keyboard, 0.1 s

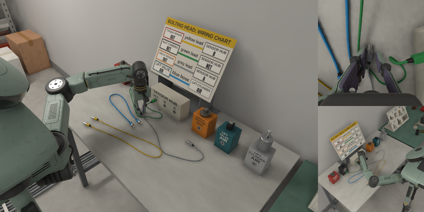R -89 782 951, -2 100 4, 90 0 43, 22. Base. Camera 801, 0 62 78, 100 -1 0

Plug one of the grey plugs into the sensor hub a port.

> s1
